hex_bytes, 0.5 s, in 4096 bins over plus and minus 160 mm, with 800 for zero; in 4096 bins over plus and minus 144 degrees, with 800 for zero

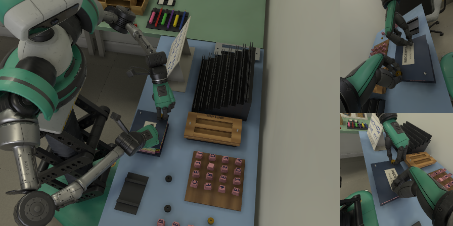R -101 1106 742, -24 91 35, 81 0 58, 0, tips 16 43 123, 23 50 125, 5 44 120, -10 43 56, -22 42 51. L -34 1102 849, 1 100 0, -25 1 97, 10, tips 18 -34 124, 25 -61 125, 4 -56 125, -11 -43 56, -22 -41 51. Base. Camera 1184, 0 79 61, 100 0 0

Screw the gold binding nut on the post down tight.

800800800800800800A387E562B85181896081F81197E8338037E186D8037DF83F800800800800800800D6B85A9718938307078537F3741851800800800800800800800800800
